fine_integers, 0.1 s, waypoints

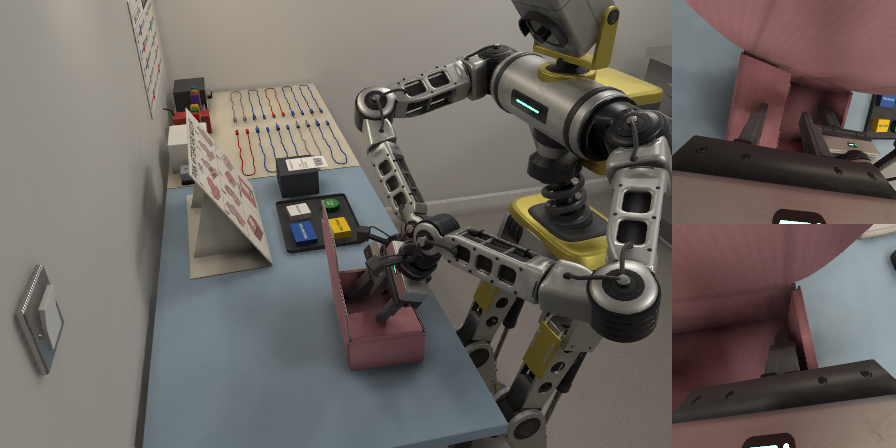R 456 -22 24, 61 -21 -77, -12 -98 16, 0. L 449 115 102, 34 -35 -87, -12 -94 32, 45. Base. Camera 744 889 789, -23 -82 -52, -96 29 -3
45560,-2175,2412,27806,-956,9627,0,44924,11499,10235,27447,-912,5122,4483,0,0,0

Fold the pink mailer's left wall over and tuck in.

45537,-2279,1639,27763,-1031,9967,43,45624,10810,8622,27675,-928,6064,2995,-50,-11,1
